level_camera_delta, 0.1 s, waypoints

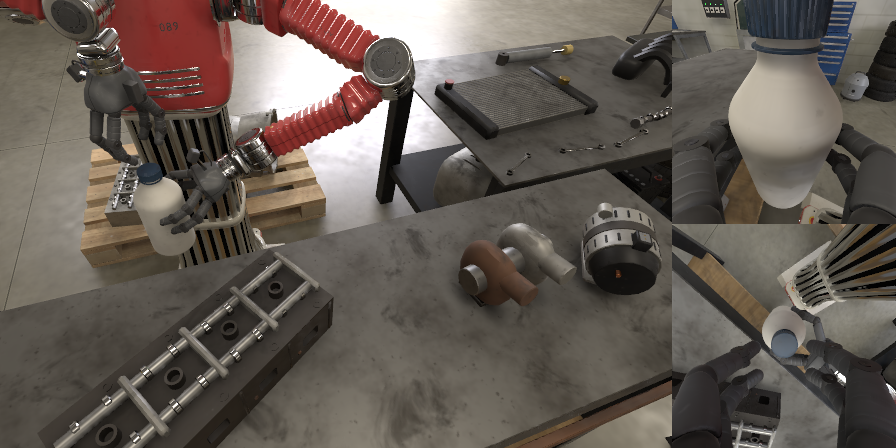R -352 445 599, 0 100 0, 40 0 91, 50, tips 18 -33 147, 18 33 146, -18 33 146, -18 -33 146. L -348 614 602, -81 36 -47, -50 0 87, 86, tips 18 52 147, 18 -50 147, -18 -50 146, -18 51 146. Camera 1595, 3 73 68, 100 -3 0

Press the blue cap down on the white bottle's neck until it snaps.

R500500500500500500501t500500500i500500501m500500501r500500501 L501499501500500500486t500463494i500554485m500554484r500445486
